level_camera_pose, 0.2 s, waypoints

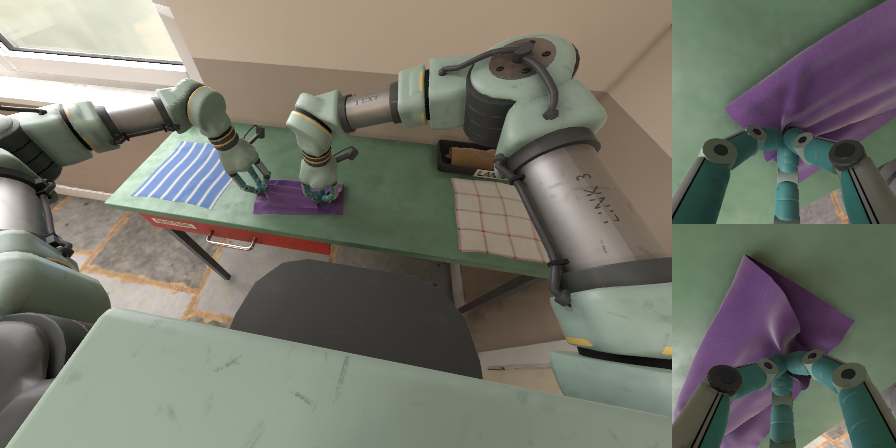R -39 463 403, 0 99 14, -3 14 -99, 0, tips 0 -6 147, 9 6 146, -6 2 147. L -212 470 440, 24 97 -1, 97 -24 -3, 0, tips 0 8 147, 9 -4 146, -5 1 144. Base. Head 10 56. Camera 1244, 0 83 56, 100 0 0
R490616351500599514497514401000t500500500i500500500m500500500 L447618360524597499597476497000t500500500i500500500m500500500 B500500500 E500500

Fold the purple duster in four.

R490621348500599517498517401043t500530478i465480467m536481463 L447621357524597500597476498041t500468476i465519468m532515470
